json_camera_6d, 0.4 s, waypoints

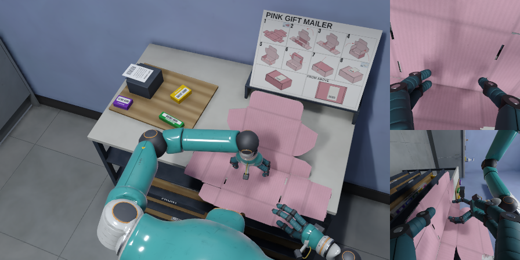R 271 278 1263, -71 -41 58, -21 -65 -73, 73, tips 0 -46 145, 12 44 147, -12 44 147. L 200 139 1426, 17 43 89, -96 -15 25, 88, tips 0 53 146, 12 -52 147, -12 -52 147. Base. Camera 2129, -8 -60 -80
{"right": {"position": [0.271, 0.278, 1.263], "rotation": [-0.673, 0.638, -0.374, -0.215, -0.652, -0.727], "gripper": 0.073, "thumb": [0.000, -0.046, 0.145], "index": [0.012, 0.044, 0.147], "middle": [-0.012, 0.044, 0.147]}, "left": {"position": [0.200, 0.139, 1.426], "rotation": [-0.245, 0.888, -0.389, -0.955, -0.152, 0.253], "gripper": 0.088, "thumb": [0.000, 0.053, 0.146], "index": [0.012, -0.052, 0.147], "middle": [-0.012, -0.052, 0.147]}, "base": [0.000, 0.000, 0.000]}

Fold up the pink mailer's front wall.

{"right": {"position": [0.251, 0.300, 1.271], "rotation": [-0.687, 0.610, -0.394, -0.179, -0.668, -0.723], "gripper": 0.073, "thumb": [0.000, -0.045, 0.145], "index": [0.012, 0.044, 0.147], "middle": [-0.012, 0.044, 0.147]}, "left": {"position": [0.206, 0.144, 1.430], "rotation": [-0.193, 0.890, -0.412, -0.971, -0.113, 0.211], "gripper": 0.088, "thumb": [0.000, 0.053, 0.145], "index": [0.012, -0.051, 0.147], "middle": [-0.012, -0.053, 0.147]}, "base": [0.000, 0.000, 0.000]}
